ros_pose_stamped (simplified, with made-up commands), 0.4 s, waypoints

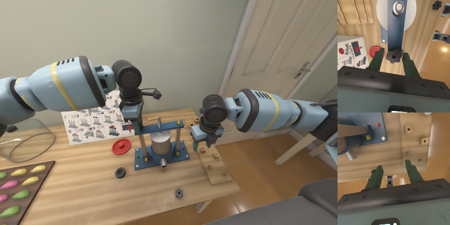R 422 -216 936, 0 0 -100, 6 -100 0, 54. L 510 36 1031, 0 0 -100, -98 18 0, 45. Base. Head -12 40. Camera 177 -18 1363, 75 -16 -64, -21 -98 0
right_pose: {position: {x: 0.4223, y: -0.2164, z: 0.9361}, orientation: {x: 1.000, y: 0.030, z: -0.002, w: 0.001}}
right_gripper: {position: 0.0544}
left_pose: {position: {x: 0.5104, y: 0.0363, z: 1.0305}, orientation: {x: -0.640, y: 0.768, z: 0.000, w: 0.003}}
left_gripper: {position: 0.0450}
base: {forward: 0.0000, left: 0.0000, turn_left: 0.000}
head: {pan: -0.208, tilt: 0.697}

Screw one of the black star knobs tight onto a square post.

right_pose: {position: {x: 0.4221, y: -0.2165, z: 0.9360}, orientation: {x: 0.999, y: 0.035, z: -0.002, w: 0.001}}
left_pose: {position: {x: 0.5106, y: 0.0363, z: 1.0302}, orientation: {x: -0.911, y: 0.412, z: -0.001, w: -0.001}}
base: {forward: 0.0000, left: 0.0001, turn_left: 0.000}
head: {pan: -0.222, tilt: 0.686}
